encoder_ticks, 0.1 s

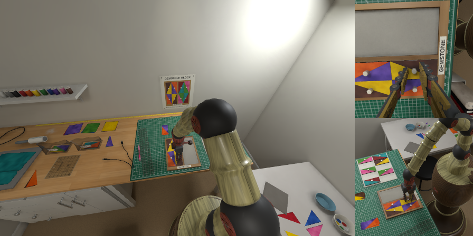R joints -3 4 41 104 0 32 -78, 483 23 40, -1 0 -100, -99 16 1, 28. Torso joints 266. Base. Camera 56 167 863, 69 -22 -69, -30 -95 0
2016,2093,2509,3235,2049,2407,1162,28,266,0,0,2048

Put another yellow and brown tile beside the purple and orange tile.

2019,2077,2498,3241,2049,2427,1159,28,266,0,0,2048
